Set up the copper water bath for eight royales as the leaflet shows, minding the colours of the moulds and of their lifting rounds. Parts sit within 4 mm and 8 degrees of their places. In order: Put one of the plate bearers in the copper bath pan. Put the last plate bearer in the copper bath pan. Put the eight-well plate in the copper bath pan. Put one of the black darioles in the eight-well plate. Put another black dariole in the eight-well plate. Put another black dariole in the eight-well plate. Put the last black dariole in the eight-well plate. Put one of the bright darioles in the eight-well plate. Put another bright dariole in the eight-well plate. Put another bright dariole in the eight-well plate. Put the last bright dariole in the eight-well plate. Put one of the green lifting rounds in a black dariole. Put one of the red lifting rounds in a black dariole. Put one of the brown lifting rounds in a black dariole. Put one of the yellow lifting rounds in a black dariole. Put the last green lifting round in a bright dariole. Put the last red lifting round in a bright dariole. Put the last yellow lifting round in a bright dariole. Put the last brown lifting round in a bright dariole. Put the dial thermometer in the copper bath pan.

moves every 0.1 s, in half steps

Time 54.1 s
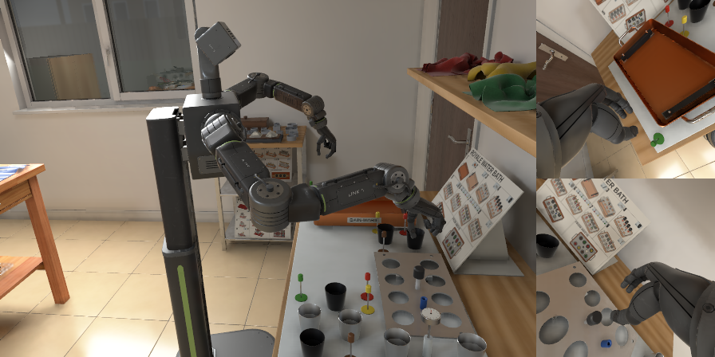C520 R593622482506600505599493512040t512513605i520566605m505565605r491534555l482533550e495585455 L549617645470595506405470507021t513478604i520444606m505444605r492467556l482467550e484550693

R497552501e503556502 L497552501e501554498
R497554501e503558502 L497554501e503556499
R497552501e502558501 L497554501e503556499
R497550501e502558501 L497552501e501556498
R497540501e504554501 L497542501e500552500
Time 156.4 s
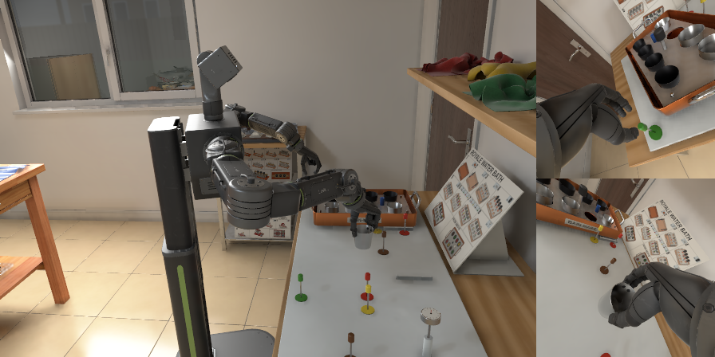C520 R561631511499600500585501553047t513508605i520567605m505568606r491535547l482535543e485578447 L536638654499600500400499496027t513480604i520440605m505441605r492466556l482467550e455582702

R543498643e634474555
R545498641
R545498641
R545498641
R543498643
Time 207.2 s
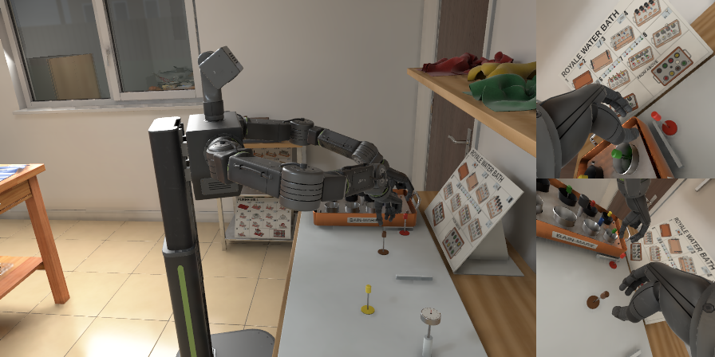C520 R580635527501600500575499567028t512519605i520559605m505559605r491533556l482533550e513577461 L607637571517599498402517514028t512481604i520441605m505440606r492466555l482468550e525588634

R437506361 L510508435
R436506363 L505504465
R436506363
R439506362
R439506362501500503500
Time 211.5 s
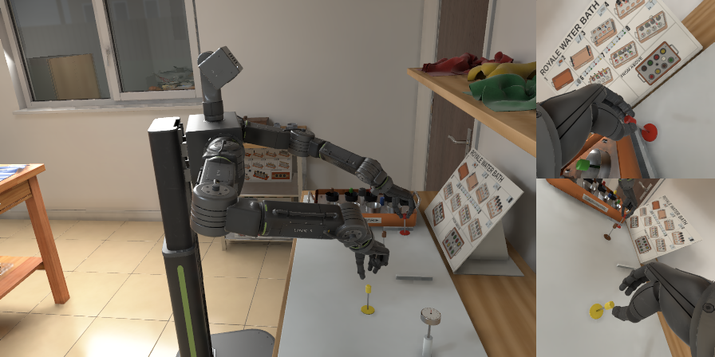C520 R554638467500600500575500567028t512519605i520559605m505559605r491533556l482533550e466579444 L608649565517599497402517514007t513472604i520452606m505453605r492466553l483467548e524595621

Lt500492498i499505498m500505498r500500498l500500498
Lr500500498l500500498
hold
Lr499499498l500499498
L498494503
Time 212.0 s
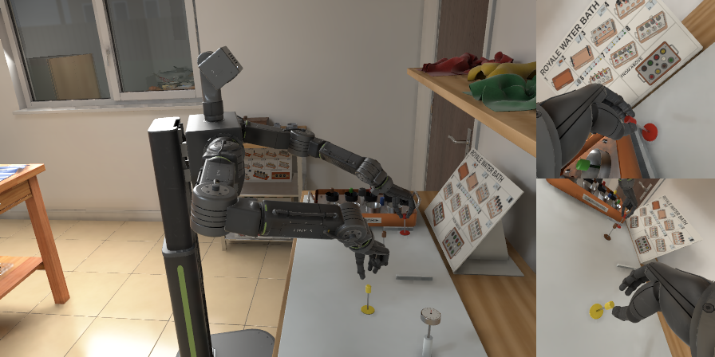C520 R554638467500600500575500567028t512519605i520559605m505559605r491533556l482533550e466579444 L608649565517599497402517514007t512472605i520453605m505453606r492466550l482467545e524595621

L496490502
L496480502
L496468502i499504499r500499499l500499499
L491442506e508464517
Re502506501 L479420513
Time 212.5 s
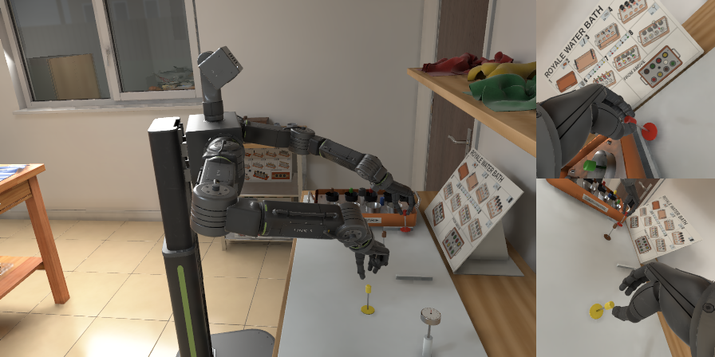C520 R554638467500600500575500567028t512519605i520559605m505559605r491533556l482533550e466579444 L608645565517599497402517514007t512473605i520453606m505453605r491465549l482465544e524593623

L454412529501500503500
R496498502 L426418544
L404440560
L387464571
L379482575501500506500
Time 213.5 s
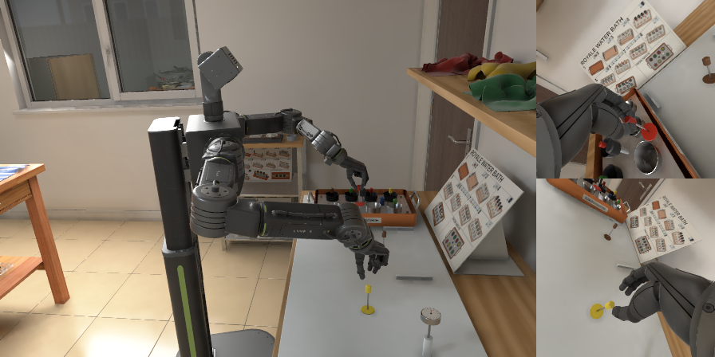C520 R554638467500600500575500567028t512519605i520559605m505559605r491533556l482533550e465580444 L571629588515599498402515514007t512473605i520453606m505453605r492465548l482465543e515583665

L382496570e447450578
Re503504499 L394498564501500506500e451454566
L420506547
L448514530
L473514515
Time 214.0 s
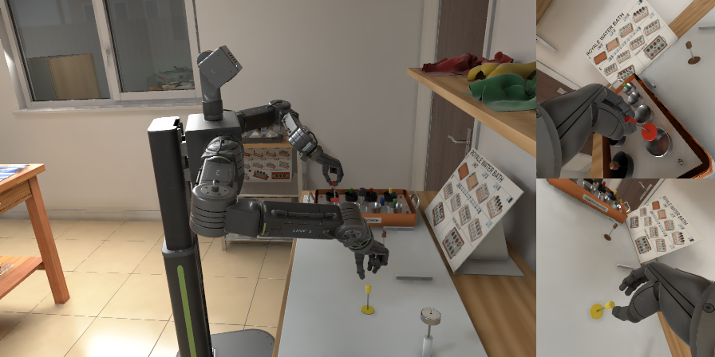C520 R554638467500600500575500567028t512519605i520559605m505559605r491533556l482533550e466580444 L552630600513599498402513514007t512473605i520453606m505453605r492465548l482465543e505577677

L487510508
hold
hold
hold
hold
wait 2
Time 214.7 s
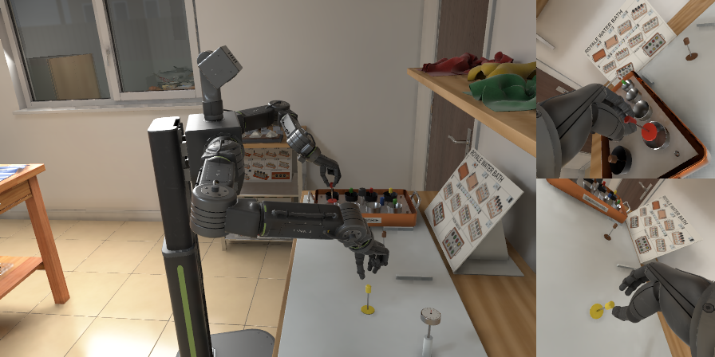C520 R554638467500600500575500567028t512519605i520559605m505559605r491533556l482533550e466580444 L551631601512599498402512514007t512473605i520453606m505453605r492465548l482465543e504577678

Lt502491497
R499504502 L499504502499500502500
R500512500 L500516500499500504500
R500530500 L502538501498500506500
R501548498 L502564501t500491498m500504499
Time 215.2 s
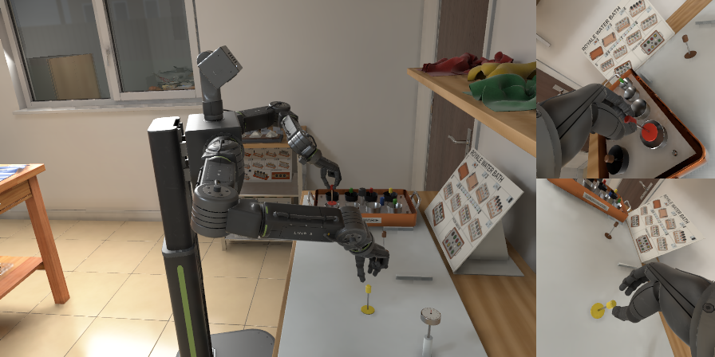C520 R554641466500600500575500567028t512519605i520559605m505559605r491533556l482533550e466580444 L551634600510599498402510514007t513472604i520453606m505453605r492465548l482465543e505579678

R500556500t500506500i500495500m500495500 L502576501499500504500e504542493
R500548500 L499572502e504536493
R499534502t500506500i500494500m500495500 L497556501t500496499i499502499m500502499
Rt500505500i500494500m500495500 L496538502t501500500i500501500m500500499
Rt500505500i500494500m500495500 L496520502t500501500i500499500m500499500
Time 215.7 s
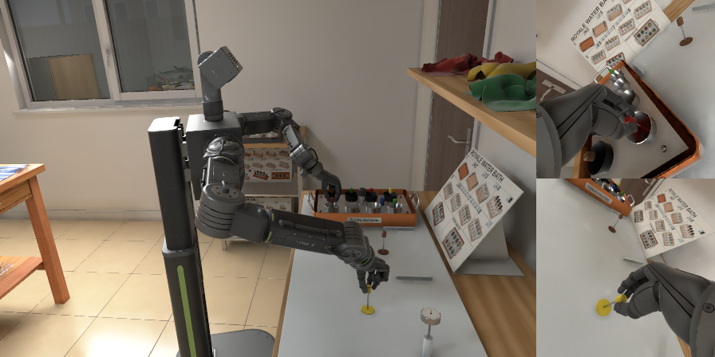C520 R554649466500600500575500567013t513527605i520552606m505552606r491533556l482533550e469581444 L551647600508600498401508514009t513474605i521452606m506452606r492465548l482465543e506585676

Rt500505500i500494500m500494500 Lt500501500i500498500m500498500
Rt500506500i500494500m500494500 Lt500502500i500497500m500498500
Rt500502499i500498499m500499499 L499500502t500503500i500497500m500497500
Rt501507497i499497498m500498498r500500499l500500499 L499492502t500508500i500490500m500490500r500500502l500500501
Rt501510496i499497498m500497497r500500497l501500498 L499480502t500505499m500491499r500500503l500500503
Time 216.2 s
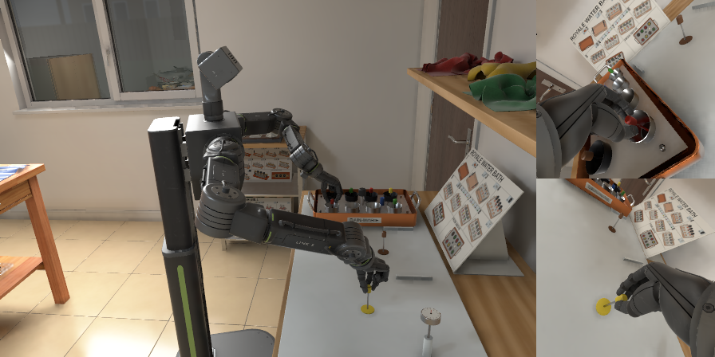C520 R554649466500600500575500567007t513529605i520548605m505550605r491533555l482533550e469581444 L551647600508600498401508514022t513479605i520445606m506445606r492465549l482465544e505586676

Rm500496498 L501456506500506500500t500500499i500497499m500497499r500501503l500501503
Rt500506499i499497499m500497499r500500497l501500498 L504426512501514503500t500501500i500497500m500497500r500500502l501503503
Rt500505499l500500498 L514418536502526504500r500500502l501502503e467436538
Rr500501498e502498501 L532428570503538507500r500500502e443436553
Rl500501499 L547450602503546507500e432442558
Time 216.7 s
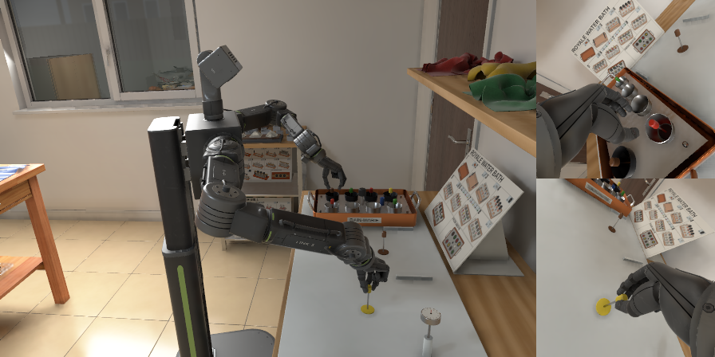C520 R554649466500600500575500567007t512529605i520548605m505550605r492534551l482533547e469580444 L554635607505600499404505529028t513481605i520440606m506440606r492465553l482468549e501577681

Re500504500 L558466621503548507500r500500502l500500501e430458554
L562472626501548506500
R499496502 L561478621502546504500
R497486501 L551480602501540503500r500501501
R497474501 L539486577502530501500
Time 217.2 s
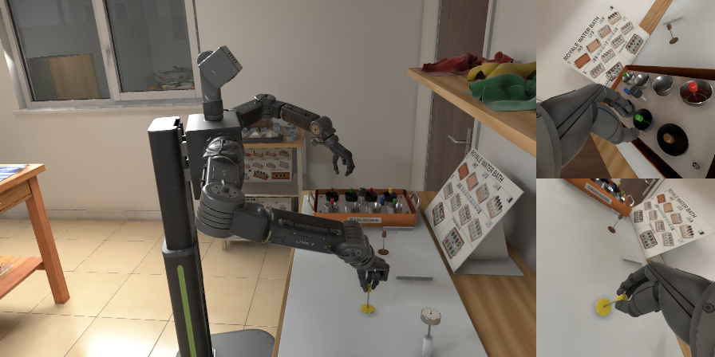C520 R554648466500600500575500567007t512529605i520548605m505550605r492534551l482534546e469581444 L566630630500600499418500557028t513481605i520440606m506440606r492466555l482468549e490572690

R498456511 L522492549502520501500
R501434527 L511496527
R504430558
R508444592
R513464620t501507498m500496498r500501499l500500499
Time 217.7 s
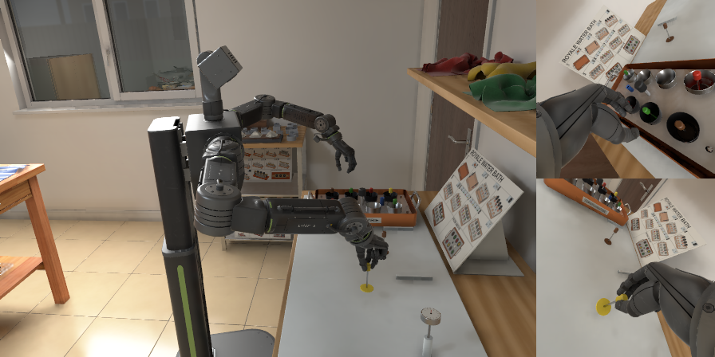C520 R555637476500600500575500567007t512529605i520548605m505550605r492534551l482534546e468580444 L568629635500600500422500562028t513481605i520440606m506440606r492466555l482468549e490572690

R514478637t501508498
R515486643i499496499m500495498r500501498
R513488644l500501499 L497498501
R512490646
R512490646r500500499
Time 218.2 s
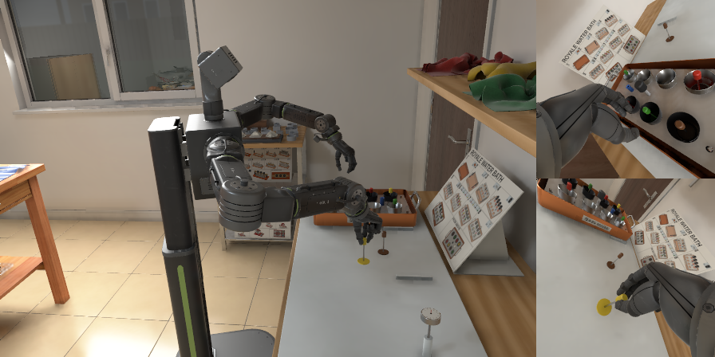C520 R559635504499600500575501567007t512529605i520548605m505550605r492535549l482535545e480579446 L569629635500600500422500562028t513481605i520440606m506440606r492466555l482468549e490572690

R512490646e603494533 Le502500497
R513490644e611492543
R513490644e615488551
R513490644
R513490644
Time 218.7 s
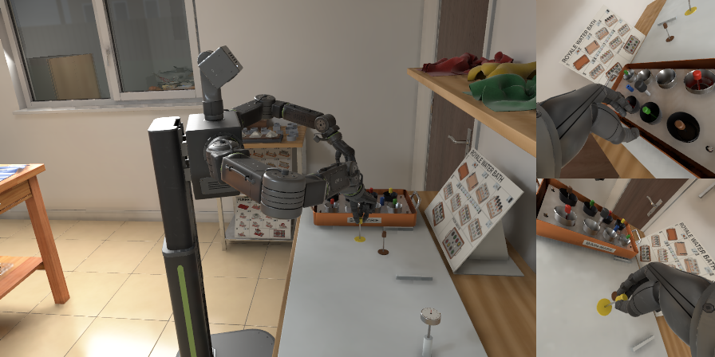C520 R562633533499600500575501567007t512529605i520548605m505550605r492535549l482535544e502578454 L569629635500600500422500562028t513481605i520440606m506440606r492466555l482468549e490572690

R513490644
R513490644
R513490644
R512490643e596496615
R513490644e588496620
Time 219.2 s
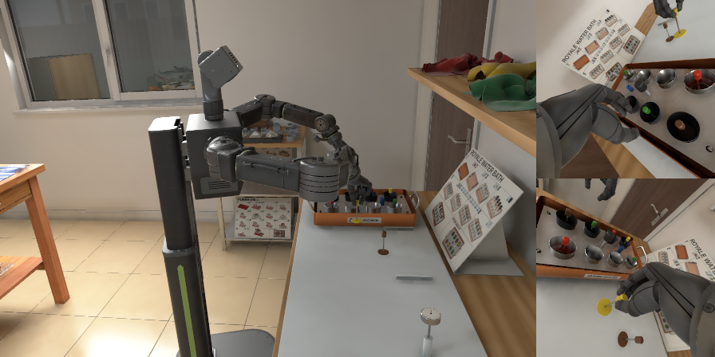C520 R566632562499600500575501567007t512529605i520548605m505550605r492535549l482535544e524577473 L569629635500600500422500562028t513481605i520440606m506440606r492466555l482468549e490572690

R513490644e578494628
R513490644
R514492637t502509497m500496499l500500499
R512492629
R509496608
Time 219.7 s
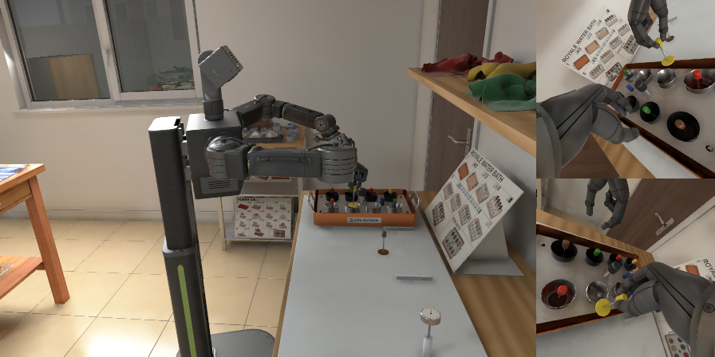C520 R569630590499600500575501567007t513530605i520548606m505550606r492535548l481535544e537577498 L569629635500600500422500562028t513481605i520440606m506440606r492466555l482468549e490572690

R506502577
R504506544
R502504518
Rt501505498i499497499l501500501
R498500499501500498500r500500501
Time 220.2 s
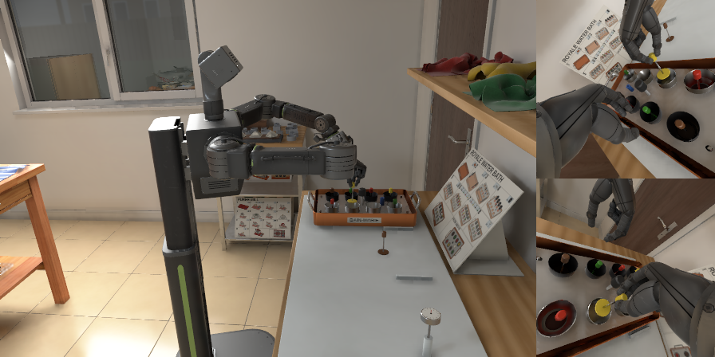C520 R570631598500600500575500567007t513529604i520548606m505550606r492535548l482535544e540578508 L568629635500600500422500562028t513481605i520440606m506440606r492466555l482468549e489572690

Rm499497498
Ri500497499l500499501
hold
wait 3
R499498494 L499498494
hold
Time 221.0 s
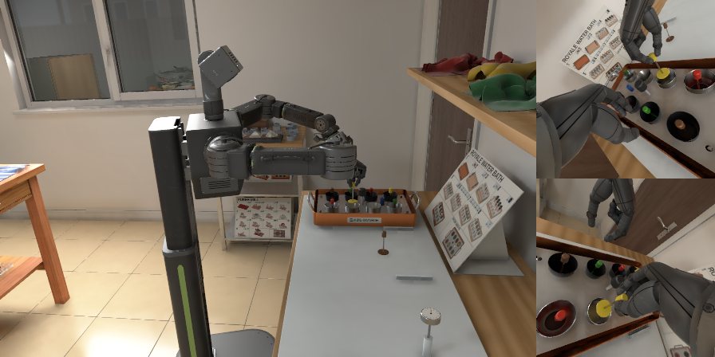C520 R570631598500600500575500567007t513529604i520548605m505549605r492535549l482534545e540578508 L568629635500600500422500562028t513481605i520440606m506440606r492466555l482468549e490572690

R499498494t500506498r500500501
L498500496
hold
hold
hold
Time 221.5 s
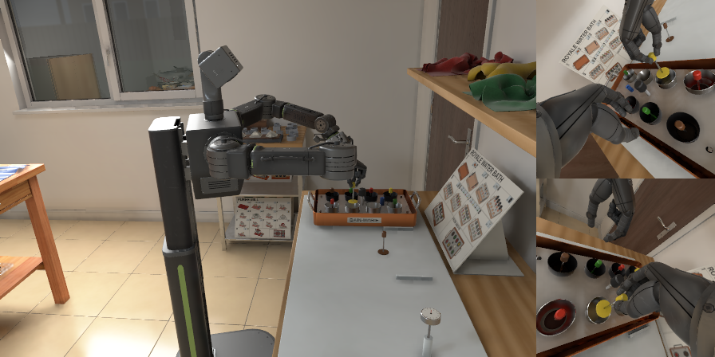C520 R570631598500600500575500567007t513529604i520548605m505550605r492535550l482534545e540578507 L569630634500600500422500562028t513481605i520440606m506440606r492466555l482468549e490572690

R498512496503500499500e500502500
R495526497506500499500
R495552497507500497500
R495572497
R498576496504500498500
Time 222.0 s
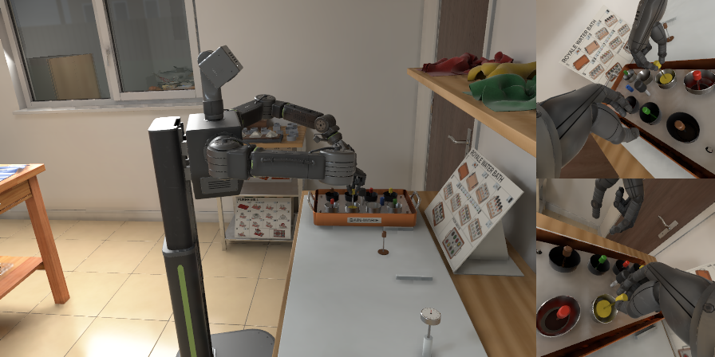C520 R570640598501600503575497567007t513529604i520548605m505550605r492535550l482534545e540582507 L569630634500600500422500562028t513481605i520440606m506440606r492466555l482468549e490572690

R498566496t500504499i499498499m500498499
R498546496t500501500i500499500m500499500
R497528498t500499500i500501500m500501500
Rt500499500i500501500
Rt500498500i500502500m500502500
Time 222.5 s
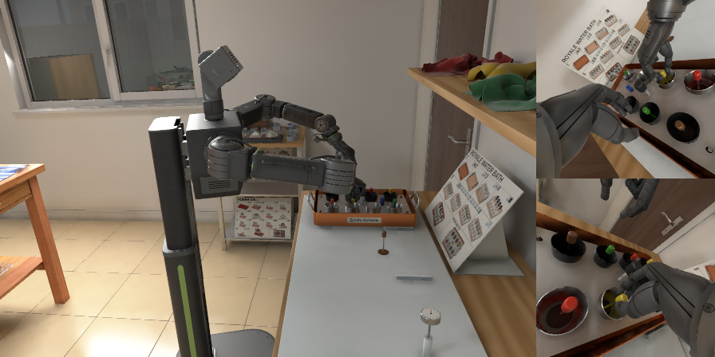C520 R569648597501600504575497567010t513528604i520549606m505551605r492535550l482534545e539588507 L569630634500600500422500562028t513481605i520440606m506440606r492466555l482468549e490572690

Rt500498500i500503500m500503500
R498498499t500494500i500507500m500506500r500500501l500500501
R498486499t500494500i500508500m500506500r500499502
R499468497t500499500i500503500m501501500r500498503l500500502
R498438489500506500500t500495500i500505500m501504500l500500502e502462489
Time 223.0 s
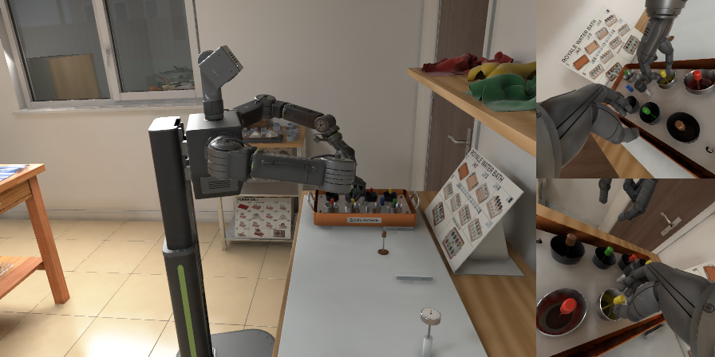C520 R569645597501600504575497566021t513522604i520557606m505556605r492534553l482534547e539587507 L569630634500600500422500562028t513481605i520440606m506440606r492466555l482468549e490572690

R500416476500512500500t500490500i499509500m500509500r500500502l500500502e500450478 L498498496
R501418438500520500500t500485500i499514500m500515500r500500502e492450451 L498498484
R501438402500526500500l500500501e481460422 L501500467
R504462370499530502500l501499502 L506504434
R505482354499532502500 L513506402e559492455
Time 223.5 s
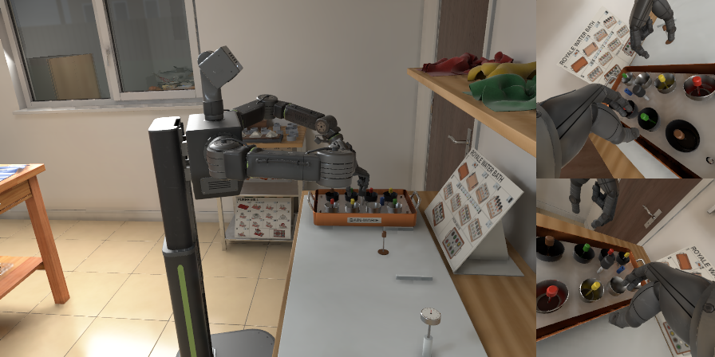C520 R570632582502600504584496554051t512508604i520571606m505571605r492533555l482533550e537579495 L569630629500600500422500562028t513481605i520440606m506440606r492466555l482468549e492572688

R507490347499532502500 L516508376e576488438
R507496347499532502500 L519510361e581488427
R504496348499532502500 L517510354e583494416
R504496348499532502500 L516510351e583500406
R504496348499532502500 L517510350e578504398
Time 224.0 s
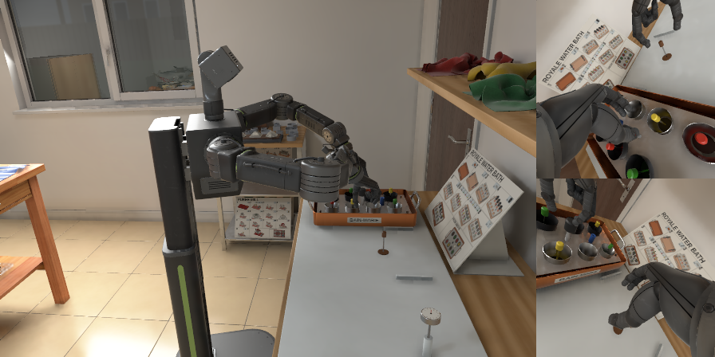C520 R572631552502600503594497534051t512507604i520571606m505572605r492533555l482533550e524578473 L573632601499600501422499562028t513481605i520440606m506440606r492466555l482468549e508570674

R505496349499532502500 L517510350e574508391
R505496349498532503500 L519512351e568510382
R505496349496532502500 L519512351
R504496351497532501500 L519512351
R503496352497532501500 L519510351
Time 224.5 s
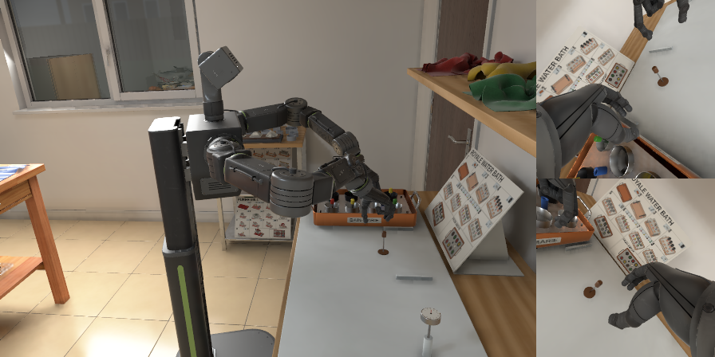C520 R573631521502600502599498513051t512507604i520571606m505572605r492533555l482533550e507578457 L578635571499600501422499562028t513481605i520440606m506440606r492466555l482468549e521572651

R503496352499532502500 L518510353e534522361
R503496352499532502500 L518510353e523530359
R504496351499532502500 L518510360e512546361
R505494354497532501500 L515508370498498496500e500566375
R505494354497532501500 L511508399e493566399
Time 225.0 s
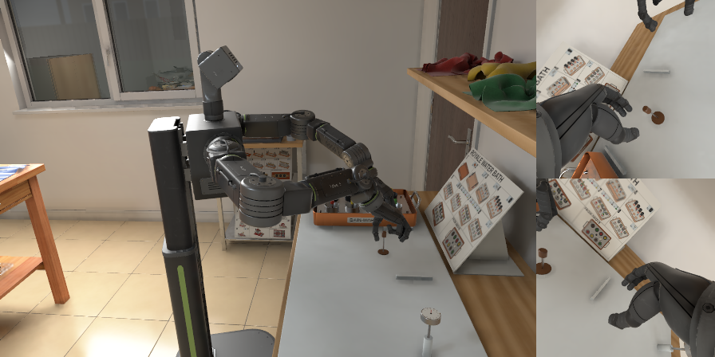C520 R575630491501600502600499491051t512507604i520571606m505572605r492533555l482533550e491578449 L582637542499600500422499562028t513481605i520440606m506440606r492466555l482468549e526579623

R505494354497532501500 L507506430e490552426
R505494354497532501500 L503504463e493534454
R505494354497532501500
R505494354497532501500
R503494352498532499500
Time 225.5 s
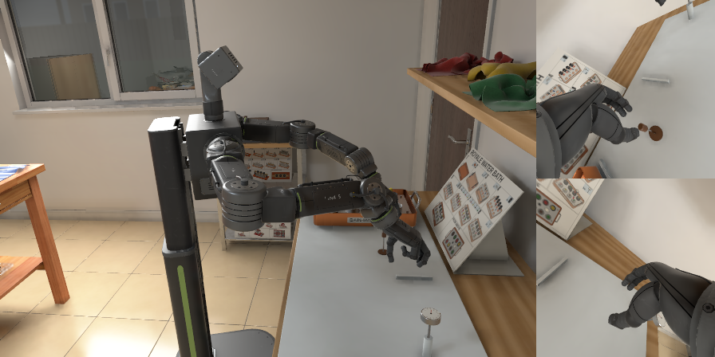C520 R576630461500600501595500469051t512507604i520571606m505572605r492533555l482533550e482578446 L583638535500600500421500562028t513481605i520440606m506440606r492466555l482468549e525586614

R503494352498532499500
R503494352497532501500
R505494361497532501500
R504494372497528501500
R502494400497522501500
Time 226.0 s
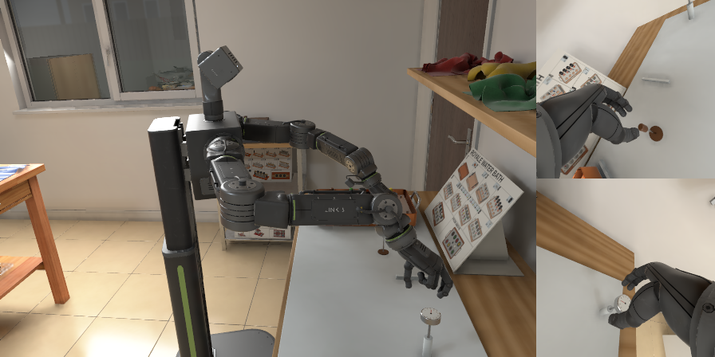C520 R577629433500600501587500450051t512507604i520571606m505572605r492533555l482533550e481578446 L583638535501600500421501562028t513481605i520440606m506440606r492466555l482468549e525586614

R502496429498516499500
R500496461498510499500
hold
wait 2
R499498502
hold
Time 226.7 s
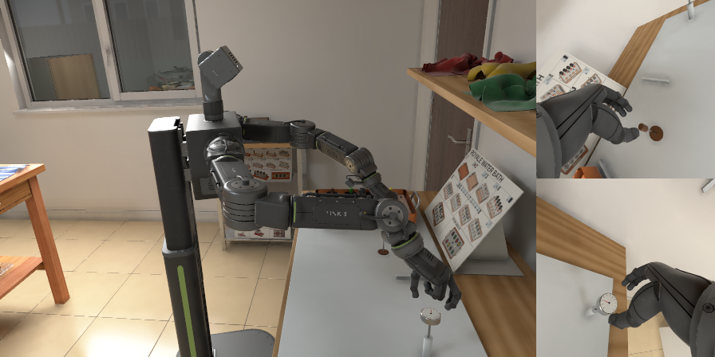C520 R578629426500600500584500445051t512507604i520571606m505572605r492533555l482533550e482578446 L583638535501600500421500562028t513481605i520440606m506440606r492466555l482468549e525586614

hold
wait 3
R497496505 L497498505
R497496508
hold
hold
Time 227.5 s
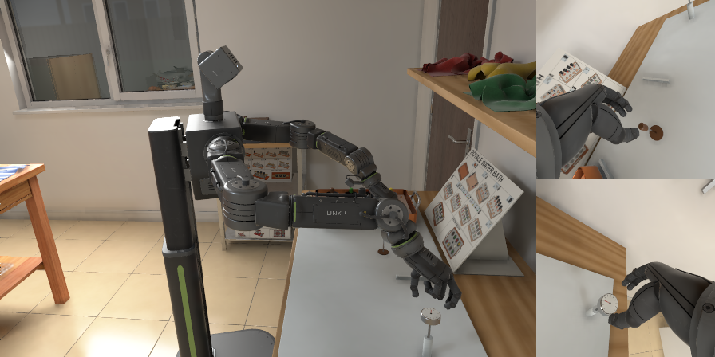C520 R578629426500600500584500445051t512507604i520571606m505572605r492533555l482533550e482578446 L583638536501600500421501562028t513481605i520440606m506440606r492466555l482468549e525586614

hold
L496508502
L496520502e497526491
L495540504499500502500e493542493
L495556504t500496500i499505500m500504500
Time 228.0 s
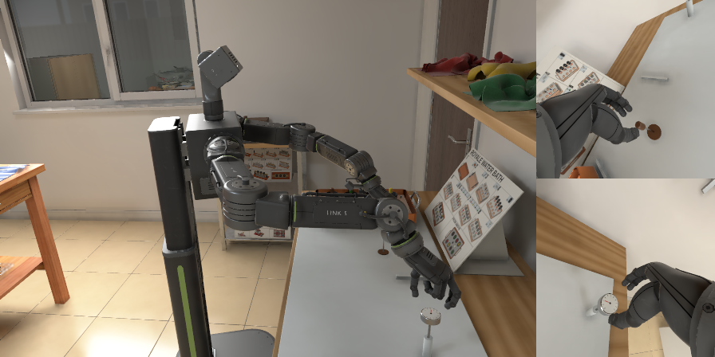C520 R578629426500600500584500445051t512507604i520571606m505572605r492533555l482533550e482578446 L583642536500600500421500562028t513481605i520440606m506440606r492466555l482468549e524588614

L497556505t500494500i499507500m500506500
L498544503t500494500i500507500m500506500
L496526502t500495500i500507500m500506500
Lt500495500i500507500m500506500
Lt500495500i500507500m500506500
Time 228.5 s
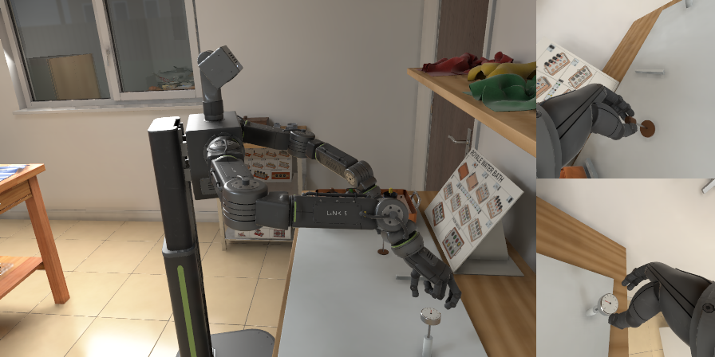C520 R578629426500600500584500445051t512507604i520571606m505572605r492533555l482533550e482578446 L582649536500600499421500562010t513473605i520451606m506450606r492466555l482468549e523594613

Lt500494499i500508499m500506499
Lt500496499i500503499m499502499
Lt500492497i499504498m499503498r500500498l500499499
Lt501490497m499503498l501500498
Lt501490497i499505498m500505498r500500497l501500498
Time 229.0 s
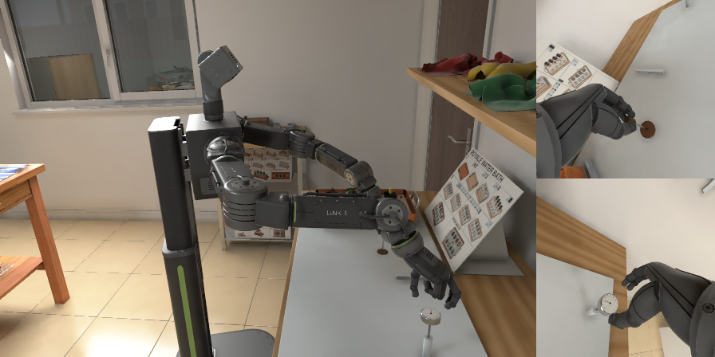C520 R578629426500600500584500445051t512507604i520571606m505572605r492533555l482533550e482578446 L582649536500600499421500562006t512471605i520454606m505451606r492466554l482467548e523594613

Ll501500498
Lr500500498l500500498
hold
Lr500500498l500499498
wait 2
L497496501r500499498l500499499
